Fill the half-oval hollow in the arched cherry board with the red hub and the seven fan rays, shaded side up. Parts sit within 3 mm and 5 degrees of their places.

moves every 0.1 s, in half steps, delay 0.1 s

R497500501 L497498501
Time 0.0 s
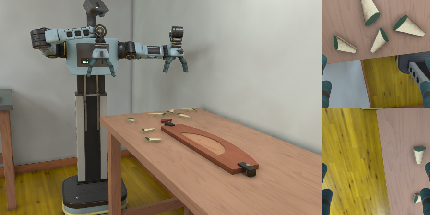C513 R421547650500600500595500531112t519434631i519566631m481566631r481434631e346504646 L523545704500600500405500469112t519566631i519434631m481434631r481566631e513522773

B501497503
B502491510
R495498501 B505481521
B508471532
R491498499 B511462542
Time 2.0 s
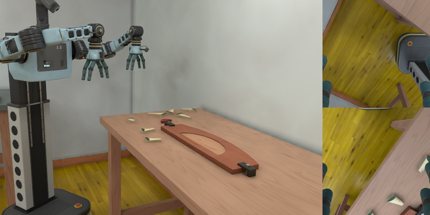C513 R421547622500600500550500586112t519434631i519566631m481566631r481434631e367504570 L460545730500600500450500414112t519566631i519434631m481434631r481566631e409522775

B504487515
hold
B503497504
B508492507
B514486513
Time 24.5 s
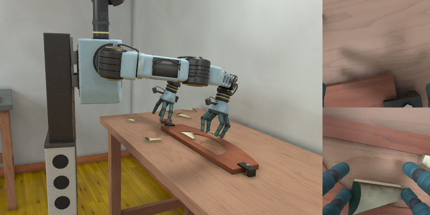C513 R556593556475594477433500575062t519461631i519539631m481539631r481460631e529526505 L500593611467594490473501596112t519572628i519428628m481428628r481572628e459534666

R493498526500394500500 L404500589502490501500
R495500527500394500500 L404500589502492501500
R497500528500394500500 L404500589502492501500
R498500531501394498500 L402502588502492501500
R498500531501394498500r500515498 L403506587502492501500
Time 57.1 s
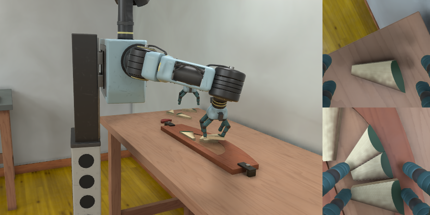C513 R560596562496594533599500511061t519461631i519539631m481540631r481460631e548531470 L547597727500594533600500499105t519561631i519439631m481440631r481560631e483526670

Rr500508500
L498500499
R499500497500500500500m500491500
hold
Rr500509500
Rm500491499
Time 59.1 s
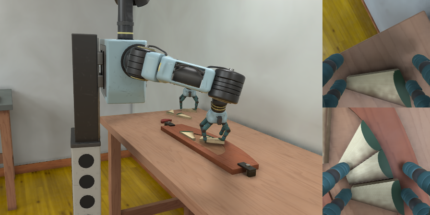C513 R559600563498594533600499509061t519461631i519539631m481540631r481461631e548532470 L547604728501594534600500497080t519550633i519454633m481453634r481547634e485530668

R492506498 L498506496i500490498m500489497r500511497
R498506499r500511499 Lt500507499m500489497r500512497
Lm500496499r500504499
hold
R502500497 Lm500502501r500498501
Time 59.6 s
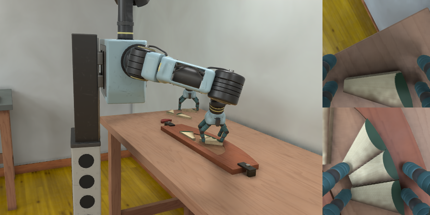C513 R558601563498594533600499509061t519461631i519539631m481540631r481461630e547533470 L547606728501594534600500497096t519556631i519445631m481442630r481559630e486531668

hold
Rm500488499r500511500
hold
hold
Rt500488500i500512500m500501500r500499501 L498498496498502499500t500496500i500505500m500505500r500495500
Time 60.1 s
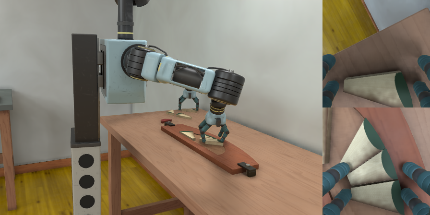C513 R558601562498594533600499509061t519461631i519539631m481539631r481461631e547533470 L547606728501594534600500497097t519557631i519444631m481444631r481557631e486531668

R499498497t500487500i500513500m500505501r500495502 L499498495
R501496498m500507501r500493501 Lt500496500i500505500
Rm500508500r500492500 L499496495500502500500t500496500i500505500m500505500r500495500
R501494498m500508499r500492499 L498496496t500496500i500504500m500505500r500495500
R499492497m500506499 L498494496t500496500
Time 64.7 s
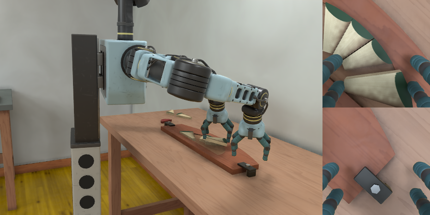C513 R580593499512594531594499465087t519448631i519551631m481552631r481449631e516523433 L561596552513594531593500463079t519548631i519453631m481452631r481548631e521530602

hold
L498500503m500509500
R496498502 L499500506
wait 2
R498498503
L496498502
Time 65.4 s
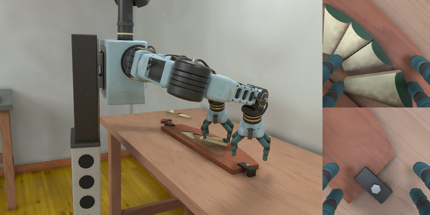C513 R580593499512594531594499465087t519448631i519551631m481552631r481449631e516523433 L561596552513594531593500463079t519548631i519453631m481452631r481548631e521530603

hold
Lm500510500
L500502504497500501500
L503508507495498501500r500491500
R497498501 L502514508492496502500
L500518507r500490501
L494518506
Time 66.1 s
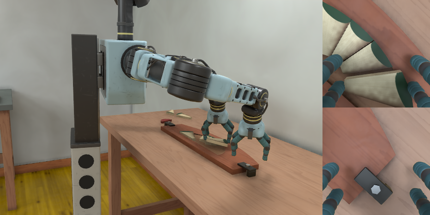C513 R580593499512594531594499465087t519448631i519551631m481552631r481449631e516523433 L562598553512595528593499464079t519548631i519453631m481452631r481548631e521531605

L490516505m500510501
L485510505r500489501
L484506507
L487506506r500489500
L491506506
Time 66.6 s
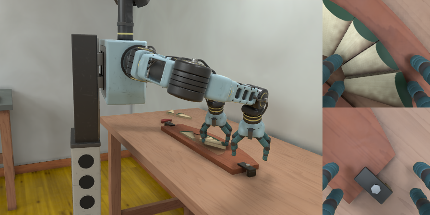C513 R580593499512594531594499465087t519448631i519551631m481552631r481449631e516523433 L560600554512595528593499464079t519548631i519453631m481452631r481548631e520532606

L496506502
hold
L500502500
L500500500
hold
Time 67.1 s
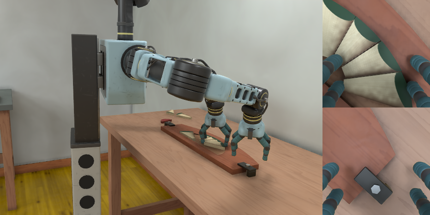C513 R580593499512594531594499465087t519448631i519551631m481552631r481449631e516523433 L560602554511595528593499464079t519548631i519453631m481452631r481547631e520533606

Lm500511500
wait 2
Lt500508500i500492500m500503501r500498501
L500498500t500517500i500480499m500488502r500513502
Lt500517500i500481499m500484501r500517501
L500496500t500512499m500483499r500518499
L500492500m500489497r500511497
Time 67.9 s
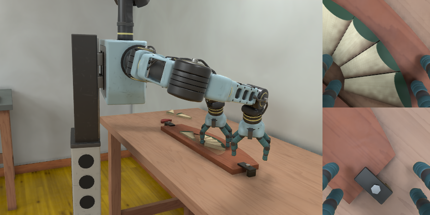C513 R580593499512594531594499465087t519448631i519551631m481552631r481449631e516523433 L560602554511595528593499464109t519563631i519437631m481443633r481558633e520533606

L499488502
L499480502
L498472503
L496466511500496500500
L492464521500488500500
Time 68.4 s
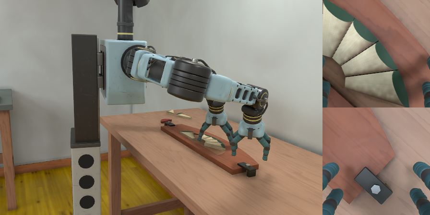C513 R580593499512594531594499465087t519448631i519551631m481552631r481449631e516523433 L560598554511595528593499465112t519568630i519432630m481432630r481568630e521531607

L485468547500474500500
L480474576502458501500
L473482610502440501500
L468490635502424501500
L463496650502414501500
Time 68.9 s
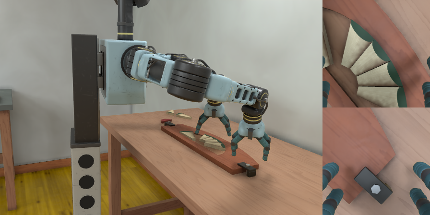C513 R580593499512594531594499465087t519448631i519551631m481552631r481449631e516523433 L558593564506595530599499484112t519568630i519432630m481432630r481568630e520529616

L461498657502408501500
L460498658503406502500
L460500658503406502500
L460500658502406504500
L459500657502406504500
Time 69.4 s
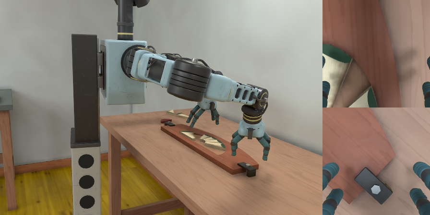C513 R580593499512594531594499465087t519448631i519551631m481552631r481449631e516523433 L550592595488595528590499544112t519568630i519432630m481432630r481568630e512530641

L461500657501406503500
L461500657501408503500
L463500655501408503500
L465500654501408503500
L466500653501408503500
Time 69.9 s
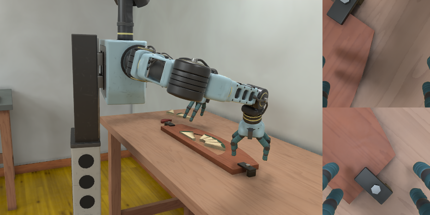C513 R580593499512594531594499465087t519448631i519551631m481552631r481449631e516523433 L542593629471595512538500592112t519568630i519432630m481432630r481568630e492530664

L469500652501408503500
L469502652501408503500
L472502651501408503500
L472508647501410503500
L474514641502416501500
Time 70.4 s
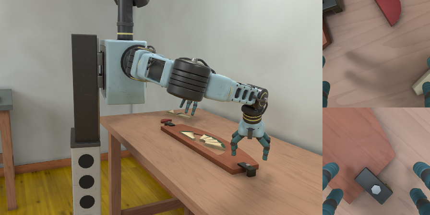C513 R579593499512594531594499465087t519448631i519551631m481552631r481449631e516523433 L537593656467594493480501598112t519568630i519432630m481432630r481568630e479530671

L478520622502428501500
L483522597502442501500
L488520565502460501500
L493516535503478499500
L495508516503490499500
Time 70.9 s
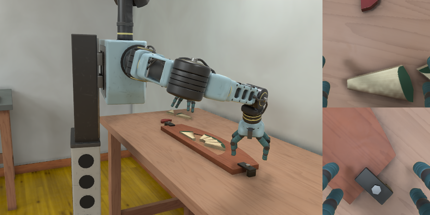C513 R579593499512594531594499465087t519448631i519551631m481552631r481449631e516523433 L533597680473594477436501577112t519568630i519432630m481432630r481568630e475530672

hold
hold
L498500499
hold
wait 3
L499498497
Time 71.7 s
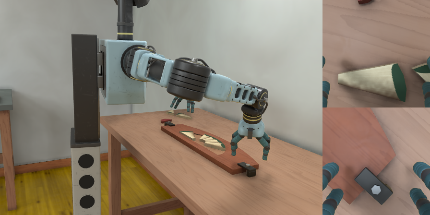C513 R579593499512594531594499465087t519448631i519551631m481552631r481449631e516523433 L533598682475594477433500574112t519568630i519432630m481432630r481568630e475531673

hold
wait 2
L501512494498498499500
L503524490
L503536490
L504538493500498500500
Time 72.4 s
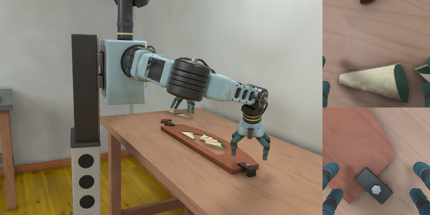C513 R579593499512594531594499465087t519448631i519551631m481552631r481449631e516523433 L533599681475594476432500574112t519568630i519432630m481432630r481568630e475531672

L503532495
L499524497
L498514499
hold
hold
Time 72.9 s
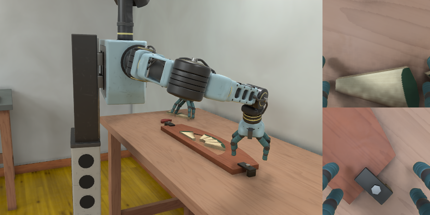C513 R579593499512594531594499465087t519448631i519551631m481552631r481449631e516523433 L534606680475594476432500573112t519568630i519432630m481432630r481568630e477534671

hold
Lt500495501i500505501m500505501r500494501
hold
L497498501t500495501r500496501
Li500502501m500502501r500498501
Lt500493502i500512503m500512503r500488503
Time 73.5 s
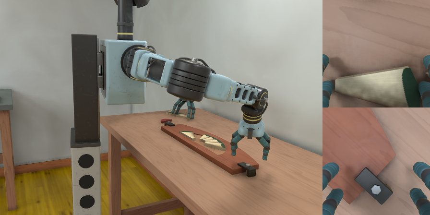C513 R579593499512594531594499465087t519448631i519551631m481552631r481449631e516523433 L534606680475594476432500573109t519562631i519437631m481437631r481563631e477534671

L498498499t500497500i500504500m500504500r500496500
L498492499t500493502i500511503m500512503r500488503
L498484499t500486502i500523503m500527504r500474504
L498470499t500481502i500531502m500535503r500465503
L499458497500502500500t500487501i500522501m500531503r500469503
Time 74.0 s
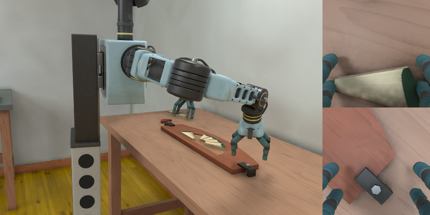C513 R580593499512594531594499465087t519448631i519551631m481552631r481449631e516523433 L534605680475594476432500573087t519553634i519450634m481440632r481560632e477533671

L498450492500506500500t500514497i500480496m500500499r500500499
L500448481500512500500
L503452457500528500500t500515497m500501499r500499499
L505460430500546500500i500489497m500502499r500498499e507482500
L509472400500566500500
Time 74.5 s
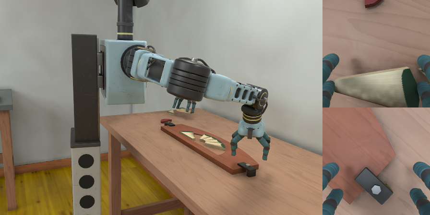C513 R579593499512594531594499465087t519448631i519551631m481552631r481449631e516523433 L534596678474594478436500577097t519558632i519445633m481440631r481561631e475530672

L512486376500582500500m500501500
L515494362500592500500m500500501r500500501
L517498356500596500500r500500501
L519498353499598502500
L519498353499598502500
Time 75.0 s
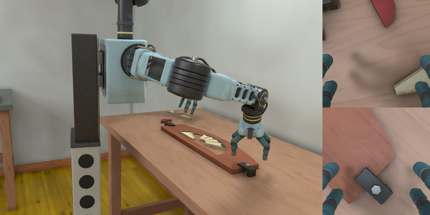C513 R580593499512594531594499465087t519448631i519551631m481552631r481449631e516522434 L538593651466594498494499600103t519559631i519441631m481441631r481559631e483530669

L520498351499598502500
L522500352498598499500
L524500351498600499500
L524500351498600499500e584500422
L525498349498600499500e590478409
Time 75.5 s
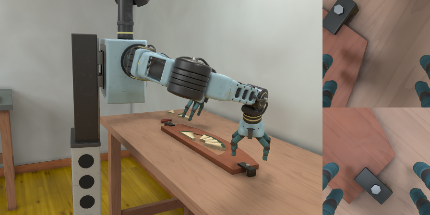C513 R580593499512594531594499465087t519448631i519551631m481552631r481449631e516522434 L542593625471594519554500584103t519559631i519441631m481441631r481559631e497532660

L525498349500598500500e586472400
L527498351500598500500
L527498348498598499500
L528498346498598499500
L528500346498600499500
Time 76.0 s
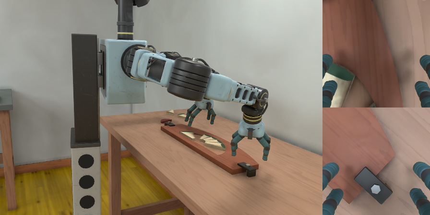C513 R580593499512594531594499465087t519448631i519551631m481552631r481449631e516523433 L549593594490594534596500530103t519559631i519441631m481441632r481559631e513528640

L529500344498600499500
L530502343498600499500
L528506346498596499500
L526510352497592498500
L521514372497578498500e498514410
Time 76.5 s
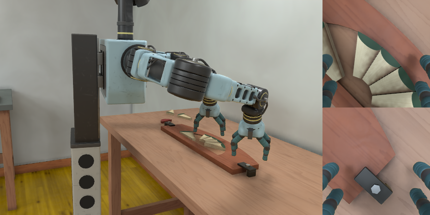C513 R580593499512594531594499465087t519448631i519551631m481552631r481449631e516523434 L556594559514594532589502455103t519559631i519441631m481441632r481559631e521527610

L515516397497564498500
L511516432497542498500
L505514461497526498500
L503508483
hold
